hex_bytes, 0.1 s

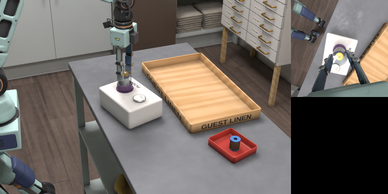R -75 818 1494, 0 100 0, 43 0 90, 51. Base. Camera 974, 0 53 85, 100 0 0

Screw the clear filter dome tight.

8008008007FF7FFAB1B26800800800
